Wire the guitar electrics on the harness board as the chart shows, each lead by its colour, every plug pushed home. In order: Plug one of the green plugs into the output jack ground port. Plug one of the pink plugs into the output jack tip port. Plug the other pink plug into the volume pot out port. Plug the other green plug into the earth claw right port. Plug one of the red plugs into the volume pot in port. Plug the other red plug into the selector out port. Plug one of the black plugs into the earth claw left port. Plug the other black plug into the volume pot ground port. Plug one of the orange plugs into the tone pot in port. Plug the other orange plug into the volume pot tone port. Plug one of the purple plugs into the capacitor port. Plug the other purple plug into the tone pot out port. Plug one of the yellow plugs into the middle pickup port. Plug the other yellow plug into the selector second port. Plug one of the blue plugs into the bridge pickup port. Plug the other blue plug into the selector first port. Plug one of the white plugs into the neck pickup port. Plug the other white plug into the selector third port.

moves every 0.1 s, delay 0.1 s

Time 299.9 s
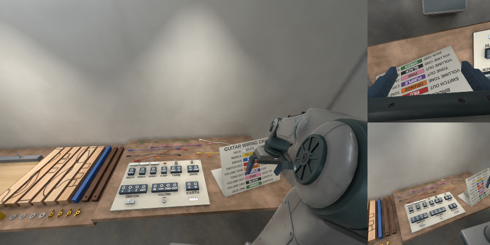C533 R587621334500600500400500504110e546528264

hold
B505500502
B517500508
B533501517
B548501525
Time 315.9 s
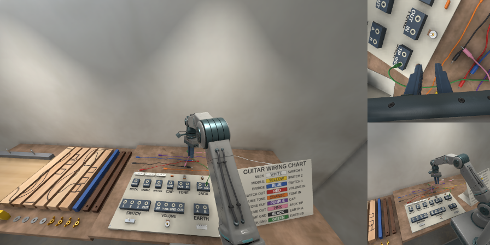C533 R512655389497593463452531582021e526564331

R493516522497494518500
R494518519497494519500
R494521517498494519500
R495523516499494519500
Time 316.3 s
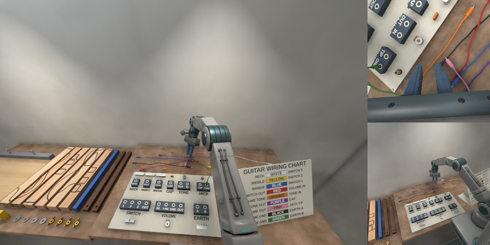C533 R509662398478588457438521575021e533577341

R495524514500494519500
R496525511500495518500
R496527510500496515500
R497527509500497510500
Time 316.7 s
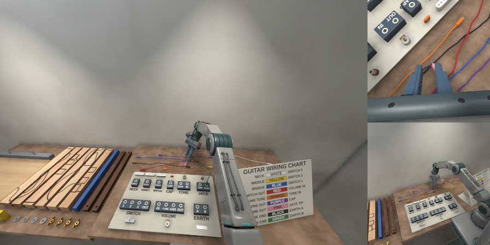C533 R507672403460579454429504570021e540593348

R498518505500499505500
hold
hold
R500499500
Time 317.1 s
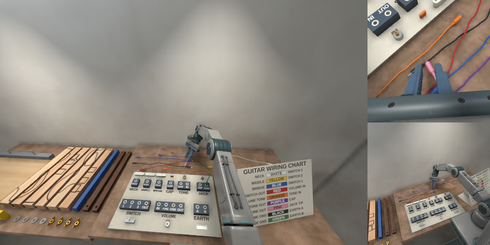C533 R506678405456577453427500569021e542603351

hold
hold
R497510497500498500500
R494519495500497500500
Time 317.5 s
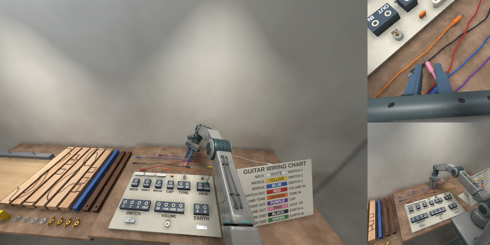C533 R506678405456577454427500569021e542603351

R491527494500497500500
R492526495501497500500
R495525495
R497521497
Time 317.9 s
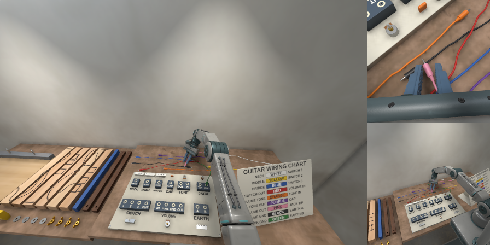C533 R503688403458577452424499565021e539607351

R499514498
R499507500500500500500
hold
hold
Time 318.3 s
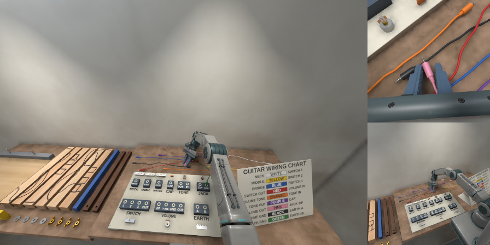C533 R503692403458577452424499565020e539611352

hold
R500502500500500500480
hold
R500502500
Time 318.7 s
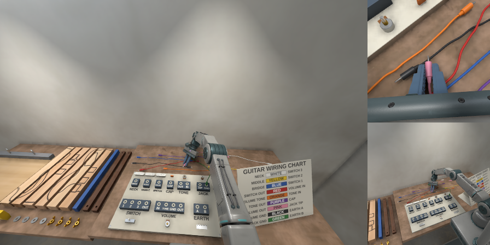C533 R503692403458577452424500565011e539611352

hold
hold
hold
hold
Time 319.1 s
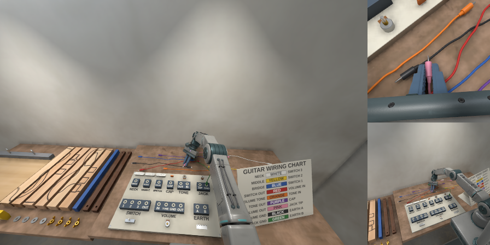C533 R503692403458577452424499565011e539611352

R499491500499501496500
R498479500499503492500
R496472500498505487500
R496474499497506483500
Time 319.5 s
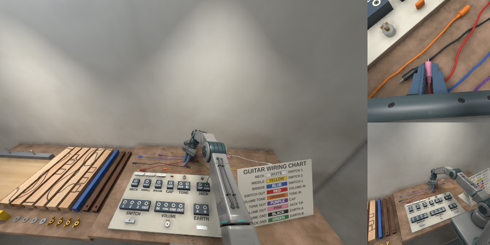C533 R502687402462579452426505567011e537608351

R494477501497507481500
R491478501498507481500
R491480496499507481500
R492483491499507481500
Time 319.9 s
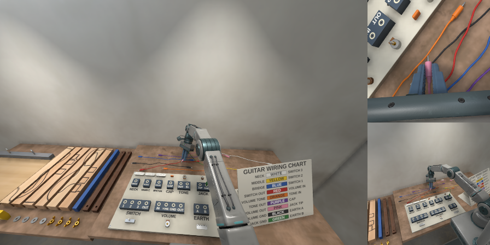C533 R500678403478585452437525573011e529601349

R496486486500508481500
R500489482500508481500
R503492479501508481500
R504494478502508481500
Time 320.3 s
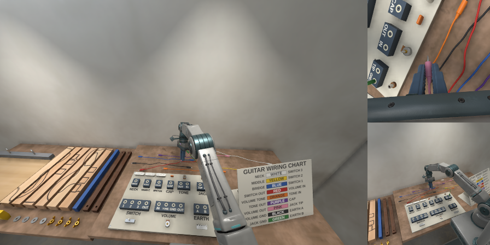C533 R498673397496588453454540579011e520592345

R505495478503508481500
R506495478503508481500
R506496478504508481500
R506497478505508482500
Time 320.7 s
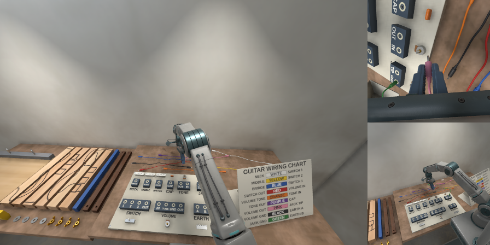C533 R500671388515589456475546585011e512581338

R506497478506508482500
R507497478506508482500
R507498479507508482500
R508498479508508482500
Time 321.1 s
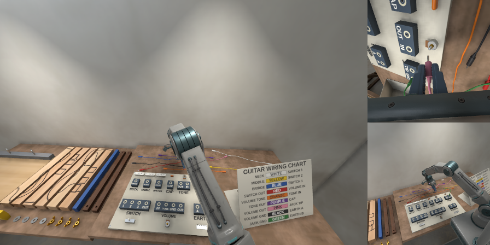C533 R503670379532586461497542591011e503575330

R508500479508507483500
R509501479509507483500
R510502481510507483500e481496483
R512504483510507483500
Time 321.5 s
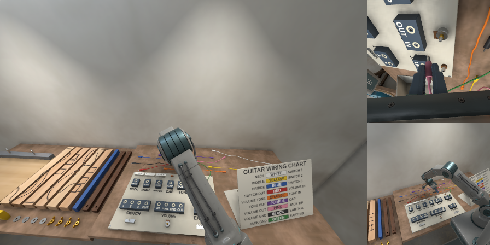C533 R507671371548581467515529595011e495571322

R514505485511506484500
R517506487511506484500
R522506486510505486500
R528508485508504489500
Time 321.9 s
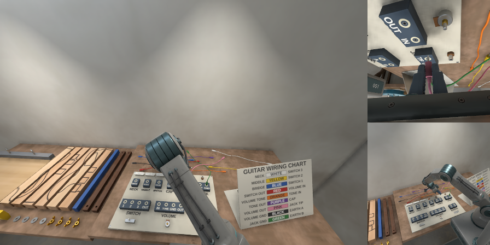C533 R513673365563573474528510596011e487571316

R533508486505502494500
R533507487
R522505492
R510502496500500500500
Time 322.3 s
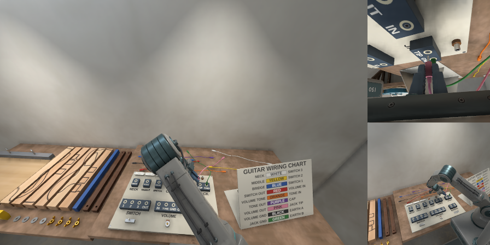C533 R525676359568570477531502595011e485571314

hold
hold
hold
hold
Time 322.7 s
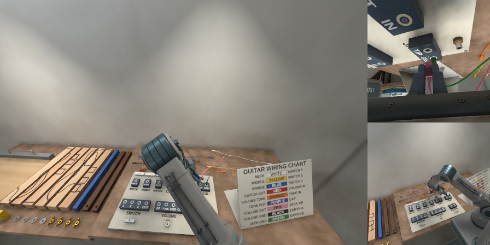C533 R526676359568570477531501595011e485570314

hold
R500502500
R500504501500500499500
R499506501
